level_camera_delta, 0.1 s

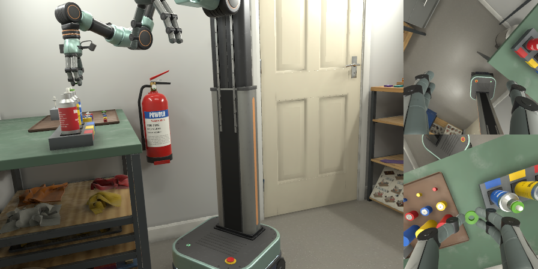R -454 17 1209, 1 100 -2, 2 -2 -100, 17, tips 0 -18 145, 12 16 147, -12 16 147. L -115 -76 839, 0 100 0, -78 0 62, 126, tips 0 75 145, 12 -74 147, -12 -74 147. Base. Camera 1058, -1 20 98, 100 6 0

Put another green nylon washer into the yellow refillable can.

R507486450500494500485t500505499i500495498m500498499 L500500500 B500500500
